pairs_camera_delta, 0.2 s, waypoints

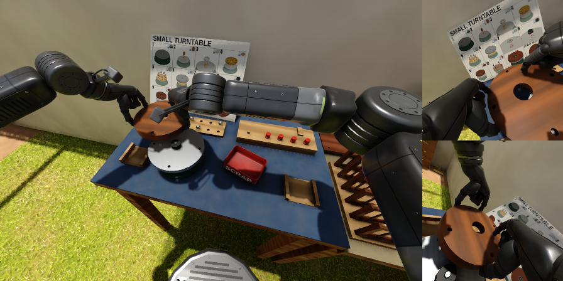R -103 -82 510, -15 43 89, -53 -79 30, 51, tips 15 1 124, 15 89 125, 7 44 74, -10 40 66, -22 39 59. L -241 -87 533, 22 68 70, -16 73 -66, 45, tips 4 -9 124, 12 -93 125, 6 -44 65, -10 -42 58, -22 -41 52. Base. Head 6 40. Camera 465, -1 -65 -76

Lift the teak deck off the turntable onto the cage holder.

R: position x=-34 y=-35 z=+27 rotation rx=+0.8 ry=-0.8 rz=+0.9 grip=-16 thumb thumb_x=+17 thumb_y=+31 thumb_z=-3 index index_x=+0 index_y=+0 index_z=+0 middle middle_x=+0 middle_y=+0 middle_z=+0 ring ring_x=+0 ring_y=+0 ring_z=+0 little little_x=+0 little_y=+0 little_z=+0 | L: position x=-17 y=-31 z=+24 rotation rx=+0.5 ry=+1.4 rz=+0.1 grip=-15 thumb thumb_x=+12 thumb_y=-4 thumb_z=+1 index index_x=+4 index_y=+13 index_z=+1 middle middle_x=+0 middle_y=+1 middle_z=+0 ring ring_x=+0 ring_y=+0 ring_z=+1 little little_x=+1 little_y=+0 little_z=+1 | base forward=+0 left=+0 turn_left=+0.0
